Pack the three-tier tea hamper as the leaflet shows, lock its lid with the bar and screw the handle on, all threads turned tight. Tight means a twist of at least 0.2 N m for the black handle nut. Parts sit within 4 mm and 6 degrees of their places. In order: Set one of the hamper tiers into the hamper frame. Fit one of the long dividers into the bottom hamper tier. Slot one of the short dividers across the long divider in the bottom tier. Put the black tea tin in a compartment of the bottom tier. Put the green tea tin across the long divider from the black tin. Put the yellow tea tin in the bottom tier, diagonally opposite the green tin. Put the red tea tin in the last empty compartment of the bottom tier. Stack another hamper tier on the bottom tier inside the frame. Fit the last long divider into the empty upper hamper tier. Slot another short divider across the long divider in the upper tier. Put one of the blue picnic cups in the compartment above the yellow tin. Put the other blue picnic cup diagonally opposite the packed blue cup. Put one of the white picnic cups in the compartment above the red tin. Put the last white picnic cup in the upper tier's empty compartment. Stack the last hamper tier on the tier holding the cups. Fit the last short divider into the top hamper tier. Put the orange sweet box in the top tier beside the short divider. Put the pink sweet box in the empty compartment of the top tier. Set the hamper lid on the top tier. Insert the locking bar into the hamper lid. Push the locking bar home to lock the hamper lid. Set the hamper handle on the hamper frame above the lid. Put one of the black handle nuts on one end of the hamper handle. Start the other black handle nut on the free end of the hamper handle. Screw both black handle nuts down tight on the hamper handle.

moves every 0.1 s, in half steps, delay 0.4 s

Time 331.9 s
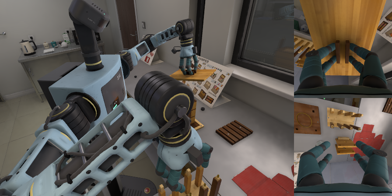C533 R518591309522597511579476557059t518462631i519538631m481538631r481462631e444572275 L551598456513598483564505576025t519519630i519478631m481478631r481520631e498575518

L431612547522544510500
L456636530515528508500
L476642515
L488628505
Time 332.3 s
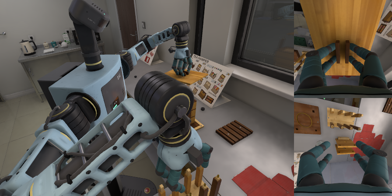C533 R518591309522597511578476557059t518462631i519538631m481538631r481462631e444572275 L541603463505600492580501560025t519519630i519478631m481478631r481520631e493576520

L493604502502502500500
L494570501
Lt500489494i500515491m500537479r500462478
Lm500535481r500461479
